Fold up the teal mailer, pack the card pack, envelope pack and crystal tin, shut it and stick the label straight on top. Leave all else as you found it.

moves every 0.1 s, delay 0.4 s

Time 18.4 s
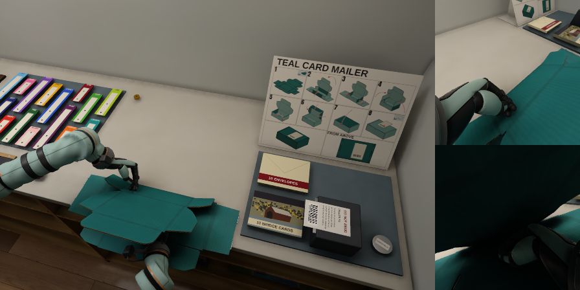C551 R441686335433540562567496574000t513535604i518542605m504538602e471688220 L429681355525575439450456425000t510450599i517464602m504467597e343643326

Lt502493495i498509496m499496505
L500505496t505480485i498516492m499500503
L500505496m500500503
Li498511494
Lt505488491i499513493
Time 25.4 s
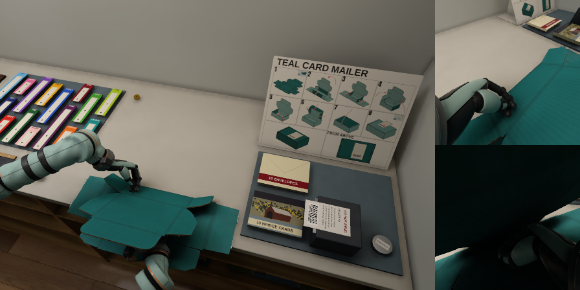C551 R441686335433540562567496574000t513534603i519542605m504536601e471688220 L429682354525575439450456425000t512448600i520462601m505468596e343644325

Lt505485488i497514492m499499503
Lt505485488i498515491m499500503
Lt505487489i498515491m500500503
Lt503489492i499514491m500498503
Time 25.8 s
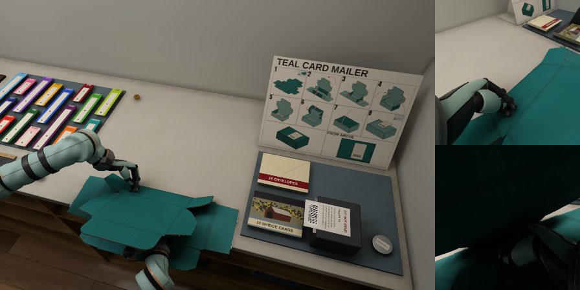C551 R441686335433540562567496574000t513534603i519542605m504536601e471688220 L429682354525575439450456426000t512447599i519464602m505469597e343644325

Lt501495498i500510494m499495504
Lt500501503i500505496m499493505
Lt499508506i502500499m498490506
Lt502516507i504495502m496489506
Lt501518507i504494502m496489507
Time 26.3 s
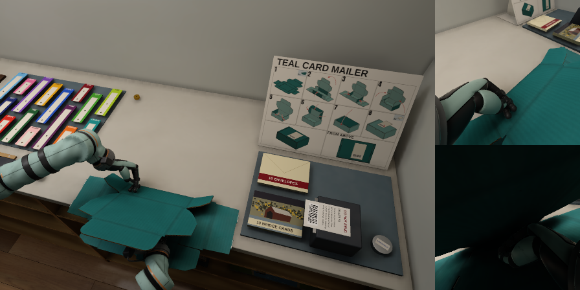C551 R441686335433540562567497574000t513534603i519542605m504536601e471688220 L430682354525575439450456426000t513444596i517465601m503471596e343644326

Li502495501m496489507
Lt498514505
L500501499t500503502i500504499m496492506
L500498501498500497500t502490494i498512495m497497504
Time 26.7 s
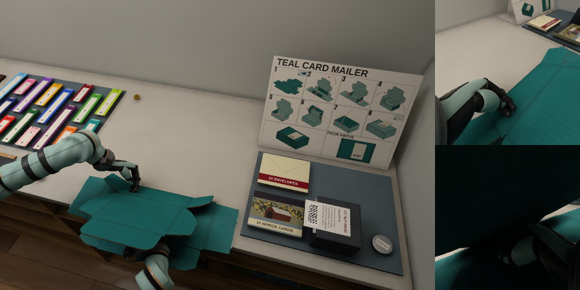C551 R441686335433540562567496574000t513534603i519542605m504536601e471688221 L429682354525575439450456426000t511447599i519463601m505468596e343644325

L499493504497499494500t502489493i497512495m498498504
L496485508495498489500t502498498i499505498m498495505
L494479510493497484500t504500500m499496504
L492476512494497481500t506484488i499516491m500502499
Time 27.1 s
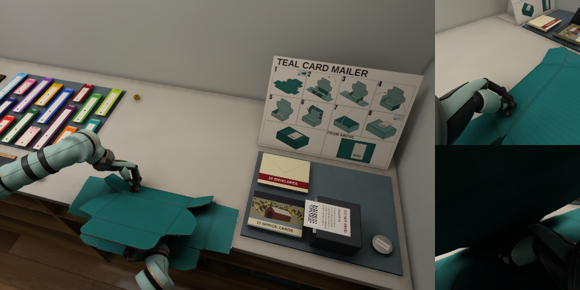C551 R441686335433540562567496574000t513534603i519542605m504536601e471688221 L429681354525575439450456426000t512449600i520462602m505467597e343644325

Rm500505503 L490478515495497480500t504486490i497512494m500503499
L492481519496495480500t504485490i498511494m500505498
L495485522497493481500t503491494i498512494m500502500
L498490523498493484500t501497499i499509495m499498501
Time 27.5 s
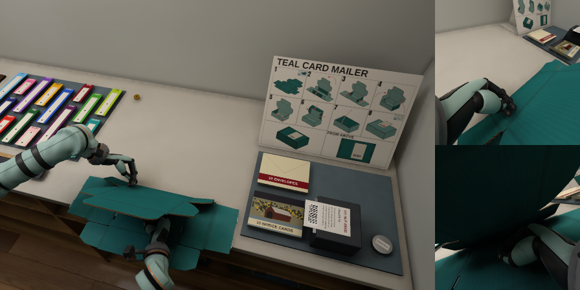C551 R441686335433540562567497574000t513534603i519542605m504536601e471688220 L428674357540563434444459428000t512447598i519465601m503464601e339646324

L499494522499493487500t500507505i501503498m498494502
L494499520500494492500t501514507i502498500m498492503
L486503518501497496500t501517507i502495502m498492504
L474505516505499499500t500517506i500495502m498493503
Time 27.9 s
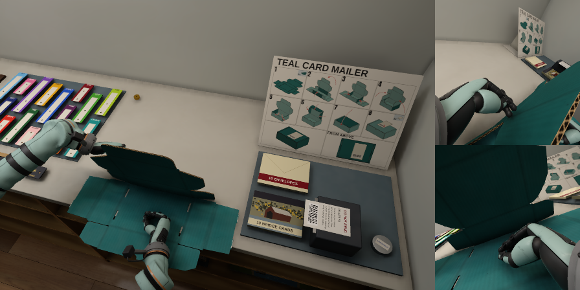C551 R441686335433540562567496574000t513534603i519542605m504536601e471688220 L426666366560545434440471425000t512444597i517463603m504467600e339650321

L463506514508501502500i501496501
L458506508512506504500t499514505m499495502
L459507502516510506500t499512504
L465507497517513507500
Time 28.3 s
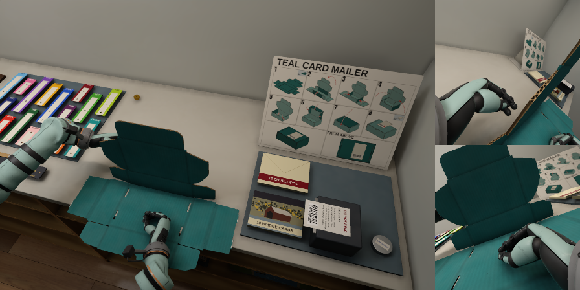C551 R441686335433540562567497574000t513534603i519542605m504536601e471688220 L421666375569539438442478422000t511450600i519461603m503462602e340651321

L472506494516514508500t498510503i501498501
L483504494511511506500m500497502
Rt500503499 L493501497505505503500t498508503i501500501
L499500499502502501500
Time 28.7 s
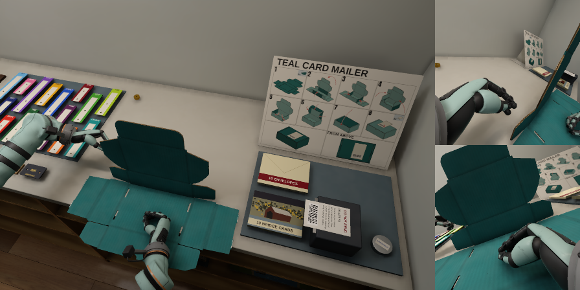C551 R441686335433540562567497574000t513534603i519542605m504536601e471688220 L403670379560555441435491425000t512452601i520460603m503461602e334649320

Lm500497501
Lt496511503i501497501m500496501
hold
Li501498501
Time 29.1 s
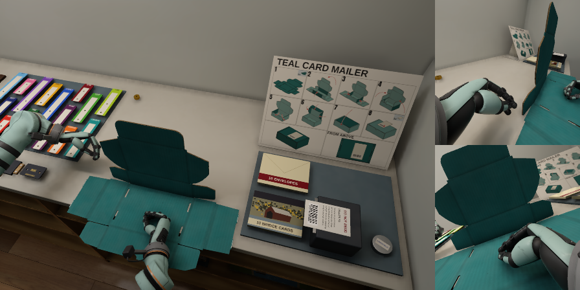C551 R441686335433540562567496574000t513534603i519542605m504536601e471688220 L396672377548567443426497433000t512452601i520460603m503461602e332648320

Lt496507502i501500500m499497502
hold
Li501500500
Lt496507502
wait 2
R501498500t500498500i500502501m499508505e505501503 L497497489508500500500t496511504i500496502m499494503
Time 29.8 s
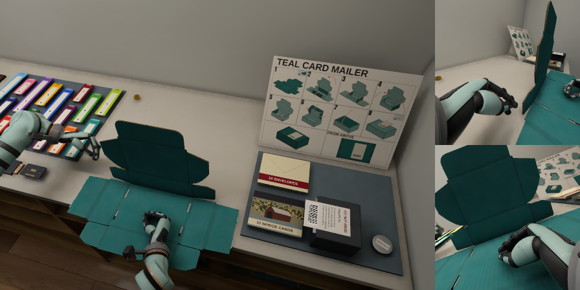C551 R441686335433540562567497574000t513534603i519542605m504536601e471688220 L396673377548567443426497433000t513453601i522460604m503462601e332648320

R501491501499498497500t499480503i501519504m499524508e518500510 L492495475518500500500t495530506i502482504m498477506
R500487506499488484500t500463502i501539502m499540506e547496531 L486493458529500499500t493549503i501459502m497458505
R500487510499478471500t500460499i499541498m500543500e567487552 L483491442538499498500t494552499i501456499m499457502e457533429
R502488511498474465500t500471496i498530495e567476562 L488494434540496496500t501534496i498468496m502469498e471541414
R502489512497473464500m501516496 L496498432537494493500i497485496m502484497e493546403
R501490513497472464500t500494498 L505503432533491488500t504506499i496495499m502493499
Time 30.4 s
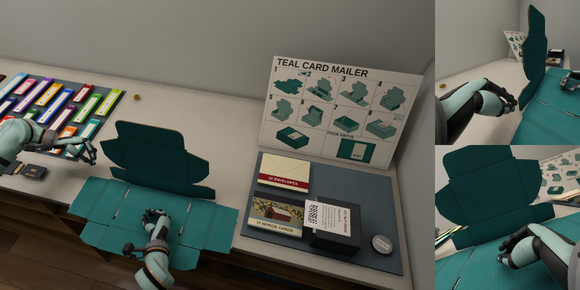C551 R441684337433549556560491579030t513517607i520560609m503559609e481688227 L392672368549579463426515435022t509477607i524442608m501442606e318654307

R500490513497471464500 L513507432530488485500
R499492512499469467500m500501500 L519509434528488484500t502501500i498500500e564522381
R499494510501466472500 L523511440526489485500
R500497508502462478500t500501500i500503499 L530516452524492488500t501500500e564489424
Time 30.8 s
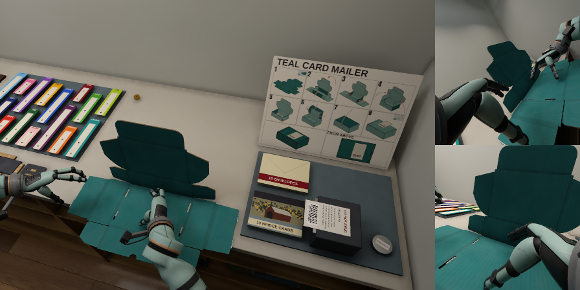C551 R442681341452583529514474596081t513489603i518586605m504589605e506675253 L389671341560579516437558448081t509510603i521410604m503411604e313674264

R500500508503459482500e510461528 L538520464523495491500e550489456
R499501508503458484500e501467525 L544523476522499495500t501500500i499499499e534497484
R498501508503459485500e494473524 L547525485520502499500t501500500m500500501e520505505
R498505506503466488500 L543522492516503500500e511510516
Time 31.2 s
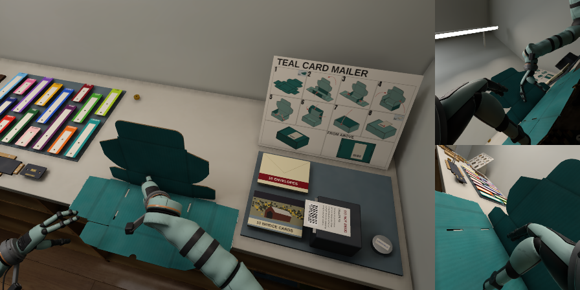C551 R442680345483598513454480587081t513489603i518586605m504590605e516654273 L399676316569550553461587469081t511511603i519412605m503410604e340677218

R498510503502476491500 L534517499512502500500e507512521
R499512501501487495500 L523508508507502501500e509511521
R499513499 L513500516e508510520
R500512499 L507491516e502508517
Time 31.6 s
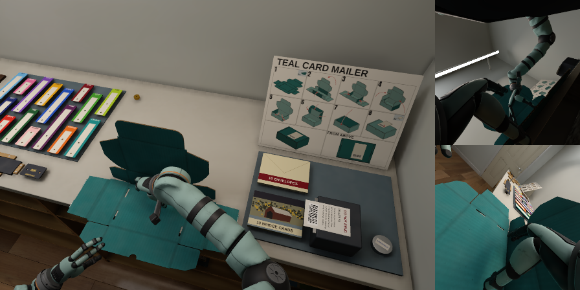C551 R442683349498599512411493545081t513490603i518588605m504590605e514643282 L418685309570528565465594497081t512511603i518414605m503410605e352678216

R500509499 L504482513e497505512
R500507499 L501473508498501502500e486503509
Rt501501501i500502499 L499468504495502504500e473503510
L499475505493502505500e467504518
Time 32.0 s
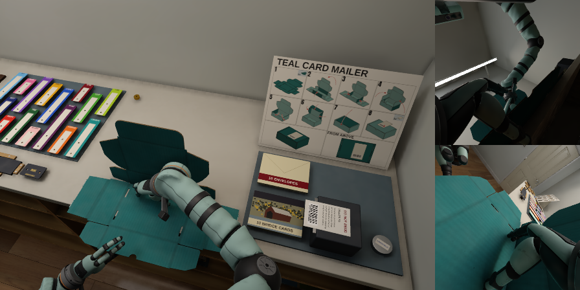C551 R442688350501599512406497534081t512489603i518588605m504590605e512644284 L425686314571524566465594503081t513511603i518414605m503410605e355682224

Ri501503499 L500485506492501506500t498498501e460504528
Rt503503501 L502490507491501508500t497497501e456501538
Ri501504499m501501500 L501490507492502507500e464499539
Rt504503501 L501487507493502505500t496495501
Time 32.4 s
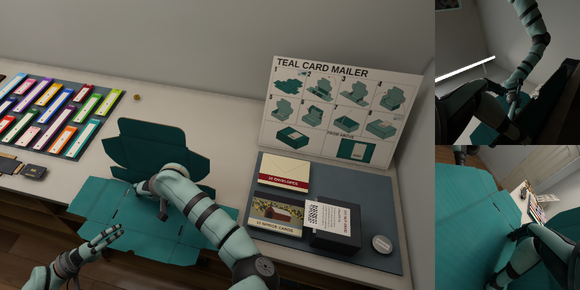C551 R442687349502599513406498535081t511488602i517587605m503589605e511644284 L426676316571531563461592499081t514513603i518414605m503410605e349683228

Rt504504501 L504489511489503511500t496495501
Rm501502501 L506493517480503520500
Rt504505502 L505497521474501525500t497496501i500497499
Rt505505501 L503500522474501527500t496496501e538505559
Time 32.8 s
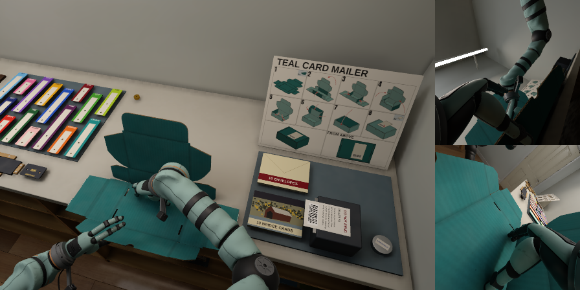C551 R442687350503599513406498535081t511487602i518590604m503589605e511644284 L426672319569545557452587490081t515513603i518414605m503410605e333683243

Ri500499500 L502504518476501528500e519498575
Ri500498501 L502507514477502529500e498489586
Rt504505502 L501510510479502531500e487478590
L498513507480501532500t496498500e487468583
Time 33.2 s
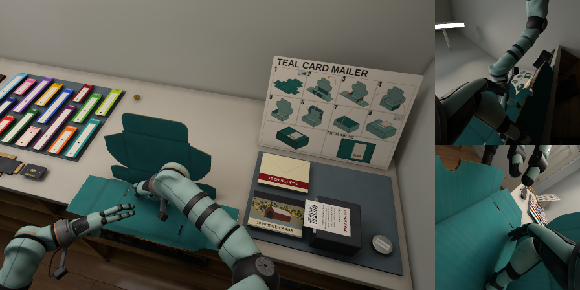C551 R442687349503599513406498535081t511489603i518591603m503590605e511644284 L429671325552577536428563470081t514510603i518413605m503410605e353688249

Rt505506501 L496516504481500532500e498467567
Rt505507501m502499501 L495518502482499532500t496500499e508468552
Rt505506501 L496516502486500526500e510474537
Rt505505501 L497511502491501515500
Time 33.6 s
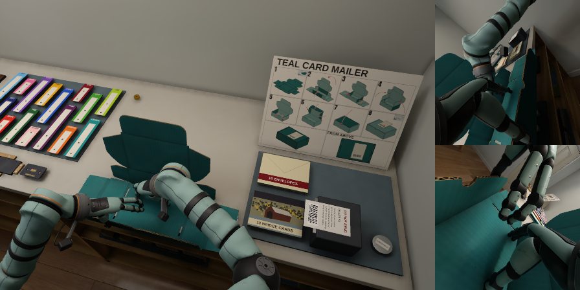C551 R442688350502599513406498535081t512489603i518589604m503591605e511644284 L428677330505600504410506458081t513508604i518412604m503410605e356680291

Rt505504500 L498508501495501507500t496498500
Rm502497500 L498508501t496497500
L498509500t497496500
Lt499497500
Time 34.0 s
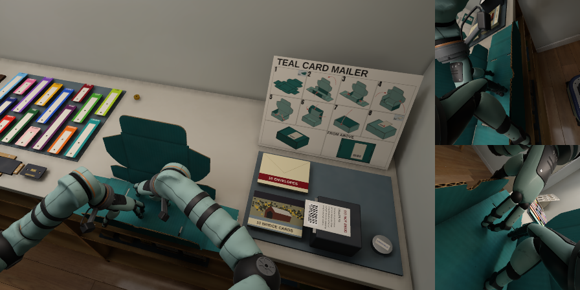C551 R442688350502599513406498534081t513490603i518589604m503592605e511644284 L425683331468594486416465458081t512510603i518412604m503410605e360669308

Rm501496501 Lt499497501
Rt506504501 Lt500498501m499498501
Rm501495501 Lm499497501
Lt500497501
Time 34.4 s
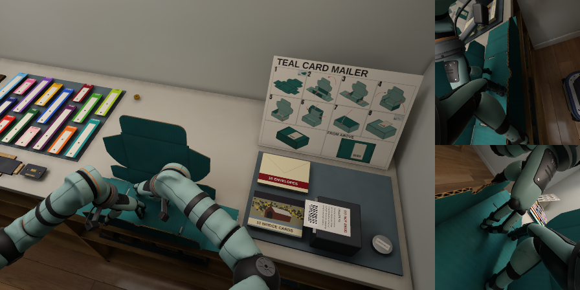C551 R442688349503599513406498534081t512490602i518589604m504591605e511644284 L426683331468594486416465459081t511507603i518412604m504412605e360669308

Rt506504501 Lt500497500
Lm499496501
Rm501495502
Lt499499500m498495501
Rm501494502 Lm498495500
Lt499500500
Rt507504501 Lm498494500
hold
Rm501494501
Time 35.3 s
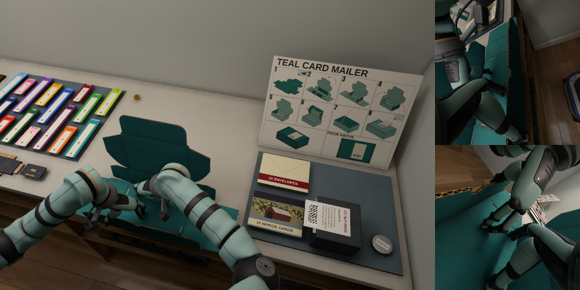C551 R442688349502599513406497534081t512489602i518589604m504591605e511644284 L426683331468594486416465459081t513507603i518412604m504412605e360669308

Lm498493500
hold
R500507499m501493501
Lm497493499
Lm497492499
hold
hold
Rt508504501 Lm497492499
Lm497491499
hold
Rm501493501
hold
Lm497490499
hold
Rm501493502
Lt498499500
hold
Lm497489498
Rt509504501
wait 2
Rm501493501 Lm497489498
hold
Lm497488498
hold
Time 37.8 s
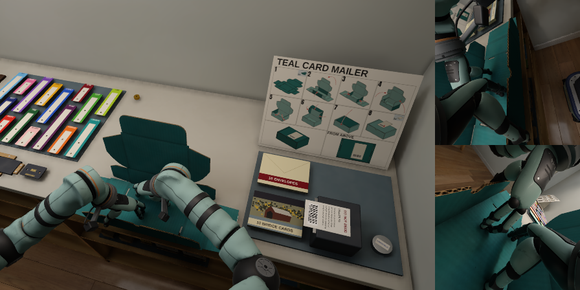C551 R442688350502599513406497534081t513489602i518589604m503590605e511644284 L426683331468594486416465459081t513506603i518412604m504411605e360669308

hold
Rt508504501
R500503499t502512503i500495501m500493500
R500495499t501511503i500490501m500489500 Lm496487498
R507483495498503501500t500521503i500492502m500496500
R521470486496508502500t500533499i499484503m500493501 Lm496487497
R531464479494512502500t502541493i499477502m500490500
R534463476493513501500t500490499i500501499m500497500 Lm496486497
R536467473494511502500i501511497
R537474468496507503500t499475502i501511498m500503500
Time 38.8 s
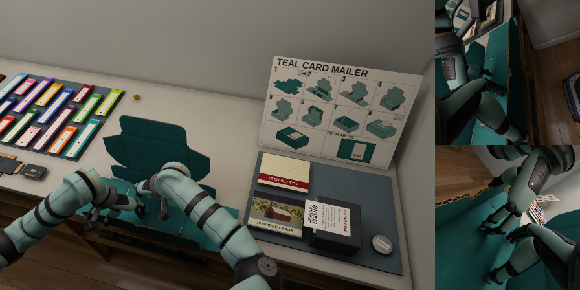C551 R445683347502599511407497537064t513504605i518580606m503582605e517640282 L426683331468594486416466459081t513506603i518412604m504411606e360669308

R540484462498501504500t499493499i500500498m500497499 Lm497486497
R543495455500495506500t499495499i500501499m500501499
R542502450501492506500m500502500
R539507450501492505500t500496500
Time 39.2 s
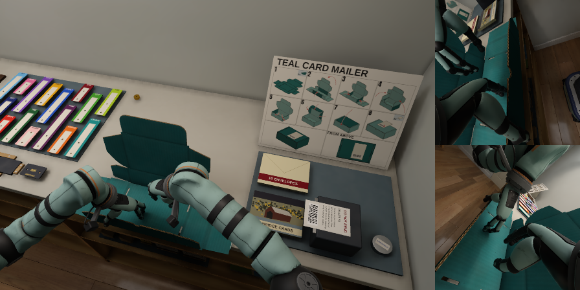C551 R460668335500600504415498553057t513507605i518576606m503577606e533630269 L426683331468594486416465459081t513506603i518412604m503411605e360669308

R530515458501493504500
R516528470500496503500 Lm497485497
R505533488
R502529510499500499500
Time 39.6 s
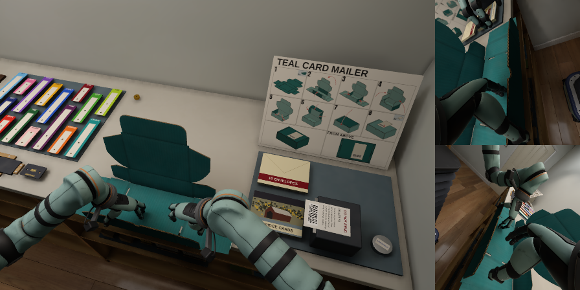C551 R477666314491599506412490546065t512501604i518578605m503578605e546625241 L426683331468594486416465459081t513506603i518412604m503411605e360669308

R499521527499503498500 Lm498486497
R494510537498507497500
R486503537497511496500 Lt499500500m498486497
R473500530497518494500
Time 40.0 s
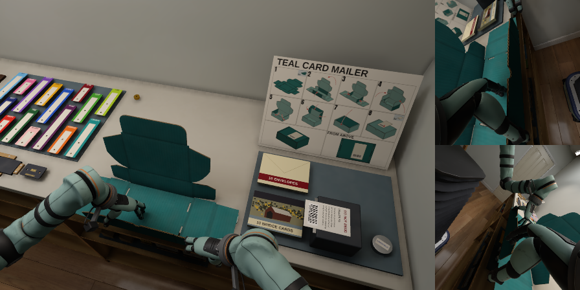C551 R483678304487599506410486542067t513500605i518578605m503579605e546630233 L426683331468594486416465459081t513506603i518412604m503411605e360669308

R464498520497521493500e485508534
R461496509497519495500 Lm499485497
R465495500498515497500 Lt500499500
R473496495500510498500
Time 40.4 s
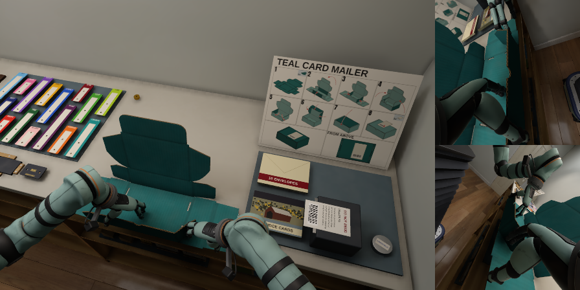C551 R481683317491600504414490551066t513500605i518578605m504578605e543635244 L426683331468594486416465459081t513506603i518412604m503411605e360669308

R492498496501503500500 Lm499485496
R520498502501494501500 Lt498500500
R541495507501489502500i500501501
R549490507500491503500
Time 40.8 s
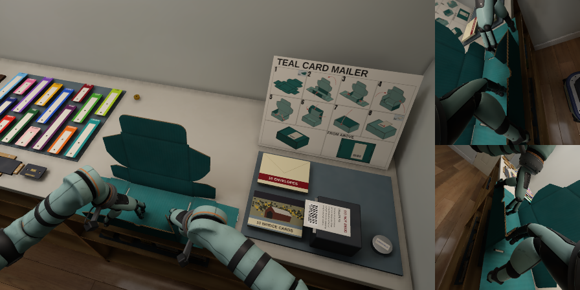C551 R466682322500600500431500573066t513500605i518578605m503579605e537639257 L426683331468594486416466459081t514507603i518412604m503410605e360669308

R553489511496494505500 Lm499486497
R555491522489497509500i500499500e502492501 Lt497499500
R551496535486499512500
R540503545488500510500 Lm499487497
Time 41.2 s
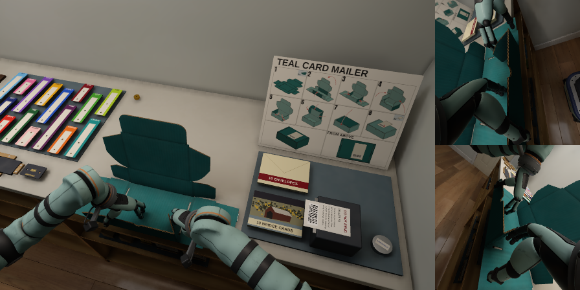C551 R475680323498600501427498568067t513500605i518579605m503579605e542632251 L425683331468594486416466458081t514507603i518412604m503410605e360669308

R524509547492500506500
R505513543
R488513530499500499500
R475509511
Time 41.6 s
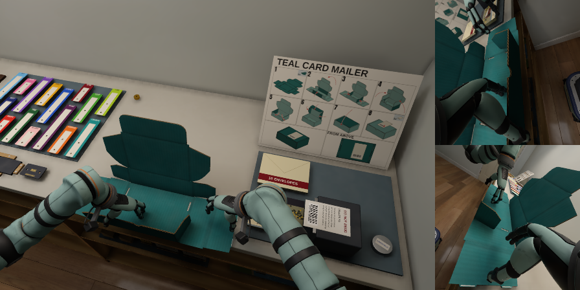C551 R499677333483598486424496565067t513500605i518578606m503579605e539632258 L426683331468594487416465458081t514507603i518412604m503410605e360669308

R473505492501501499500 Lt497499500
R480501473503503501500
R483499463506505500500
R476499465511508498500
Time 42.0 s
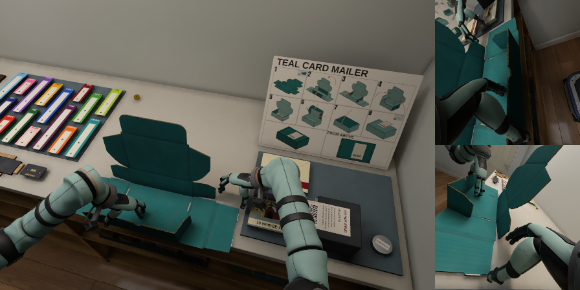C551 R501682348478596481424496565067t513500605i518578606m503579605e530635271 L426683331468594486416465458081t514507603i518412604m504410605e360669308

R466498475515510495500
R459495489515512493500
R457494502513512495500i501500499 Lt499500500
R462497514511509500500
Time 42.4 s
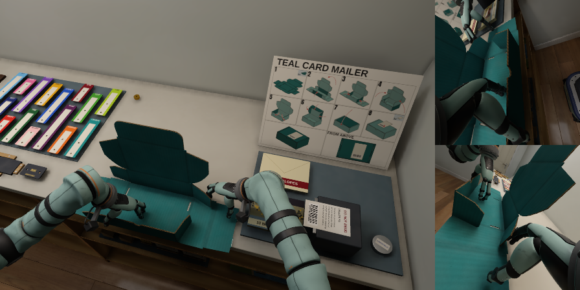C551 R490683337479597490429492570067t513500605i517579606m503579605e538637256 L426683331468594486416465458081t513506603i518412604m503410605e360669308

R470501519508507502500 Lm499487498
R480503518505505502500i500501500
R490503514503503502500 Lt499499500
R496502507
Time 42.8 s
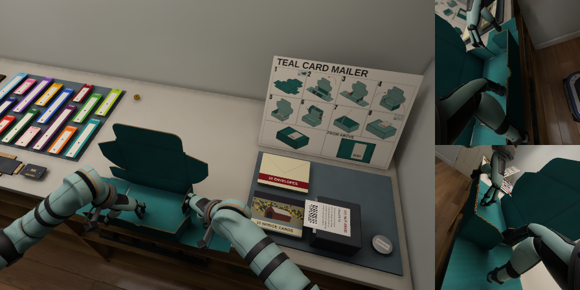C551 R473682335488598514441482579066t513500605i518578605m503578606e536641256 L425683331468594486416465458081t513506603i518412604m503410605e360669308

hold
hold
Rm500502500
hold
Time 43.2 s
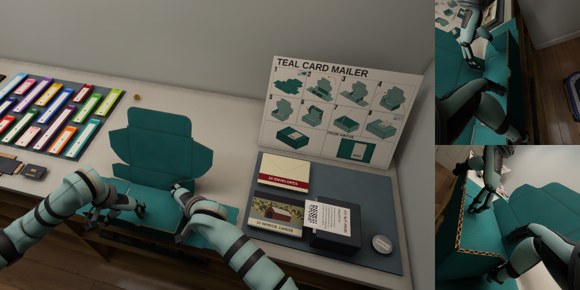C551 R465683342486597521447475581067t513500605i518579605m503578605e532647259 L426683331468594487416466458081t513506603i518412604m503410605e360669308

hold
R499499502m500502499
hold
Lt499500500
hold
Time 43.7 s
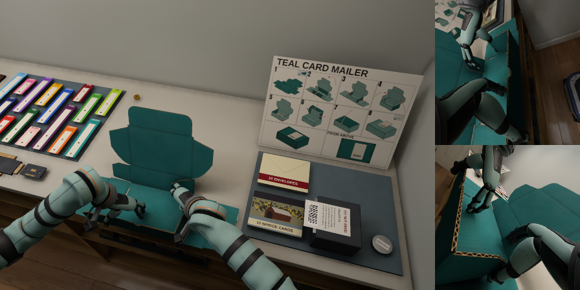C551 R465683343486597521447474581067t513500605i518579605m503578605e532647259 L426683331468594486416466458081t513506603i518412604m503410605e360669308

hold
hold
Rm500501501 Lm499488498
hold
R501500502
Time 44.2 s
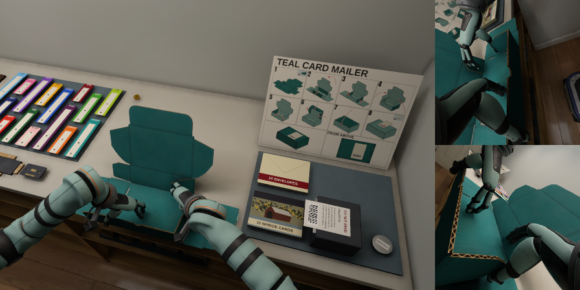C551 R465683343486597521447474581067t513500605i518579605m503579605e531647259 L426683331468594486416466458081t513506603i518412604m503410605e360669308

R502500505
Rm500499500
R500499502
hold
hold
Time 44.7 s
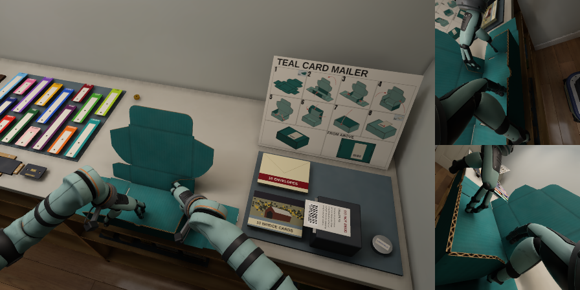C551 R466683344486597521447474581067t513500605i518579605m504580605e531647260 L426683331468594487416466458081t513506603i518412604m503410605e360669308

hold
Lm499488497
R500499501
hold
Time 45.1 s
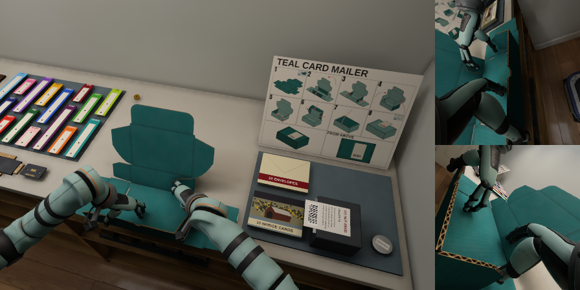C551 R466683344486597521447474581067t513500605i518579605m504579605e531647260 L426683331468594487416466458081t514506603i518412604m503410605e360669308

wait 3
R501499498
R509495488498498498500
R518491476496495496500 Lm499488498
R531486475495495497500 Lt498499500
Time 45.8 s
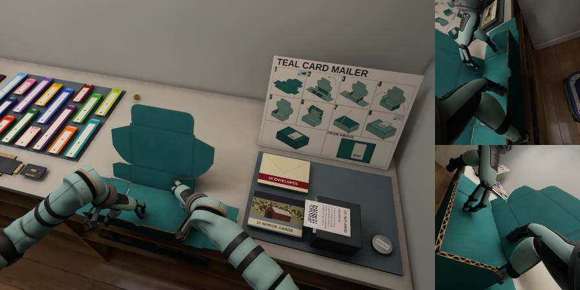C551 R466683344486597521447474581067t513500605i518579605m504578605e531647260 L426683331468594486416465458081t514506603i518412604m503410605e360669308

R543482481496497498500
R548480492498497499500
R550480504501496502500 Lm499489499
R546485525505492506500e501499497
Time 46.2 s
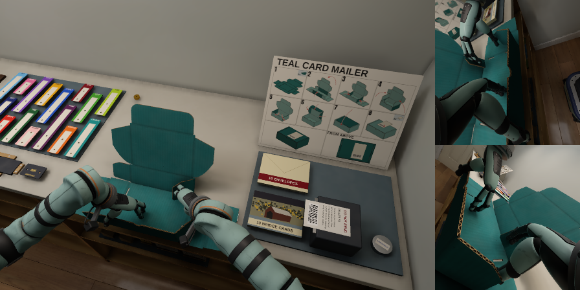C551 R472680337488598517442479579067t513500605i518579605m504578605e539638254 L425683331468594486416465458081t514506603i518412604m504410605e360669308

R541494545507488508500e487524519
R535499554509487509500e476530537
R528500556509488508500 Lt498500500
R510499550506492505500
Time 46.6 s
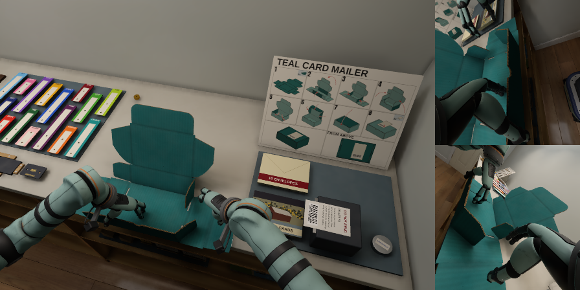C551 R493672335486598517438478575067t513500605i518579605m504579605e544630247 L426683331468594486416465458081t513506603i518412604m503410605e360669307

R490500542503497502500
R475499529
R465498514 Lm499488497
R471495499
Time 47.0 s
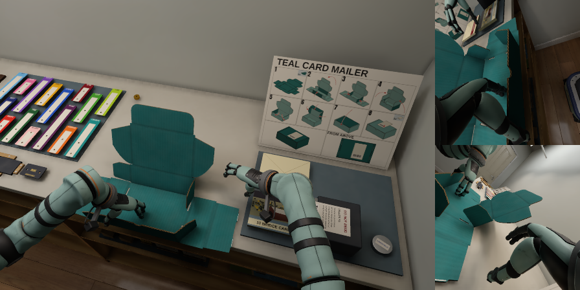C551 R507671358469592524429461559067t513500605i518579605m504579605e531639267 L426683331468594487416466458081t513507603i518412604m504411606e360669307

R483492487 Lm499488497
R491491481
R494491479e517496481
R494490478
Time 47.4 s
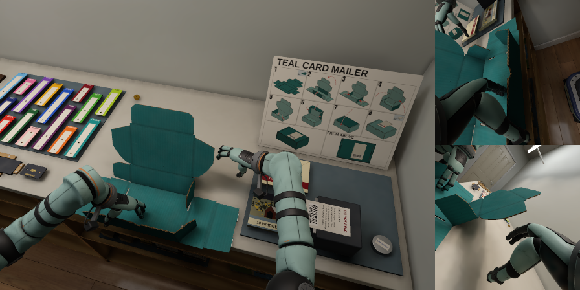C551 R496671368468591525429459557067t513500605i518579605m504579605e526639273 L426683331468594487416466458081t513507603i518412604m504410605e360669307

R494490478
R494490477
R494490477
R495491478
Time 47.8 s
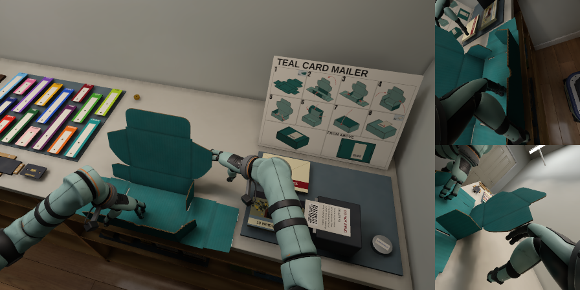C551 R493668361469591526429459557067t513500605i518579605m504579605e532639267 L426683331468594486416466458081t513507603i518412604m503410605e360669308

R496491479
R509494489
R526500501
R536507494501497502500
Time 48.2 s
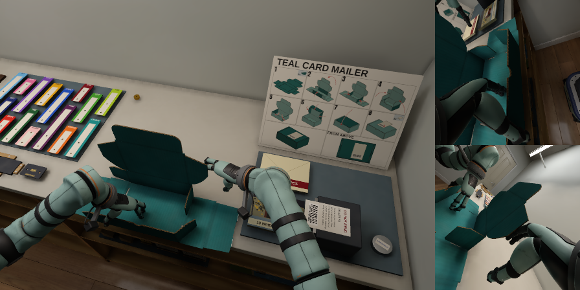C551 R490663351469591526429459557067t513500605i518579605m504579605e538636258 L426683331468594486416465458081t513507603i518412604m503410605e360669308

R539513476502495504500 Lm499489499
R533518459504492506500 Lm499489499
R521521448505489509500
R512518456504491508500e496525466
